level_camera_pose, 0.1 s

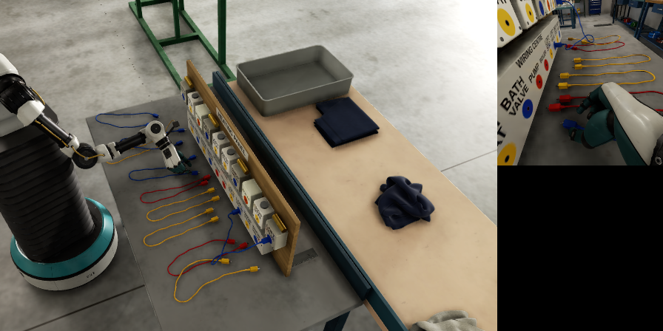R -203 1463 1370, 64 77 8, 12 0 -99, 15, tips 15 25 125, 15 68 125, 6 43 74, -10 40 66, -22 40 59. Base. Camera 1506, 3 72 69, 100 -4 0
R449866593564577508512500401015t500500500i500500500m500500500r500500500l500500500 B500500500

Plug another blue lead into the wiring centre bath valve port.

R450867593564577508512500401015t499500500i500499500
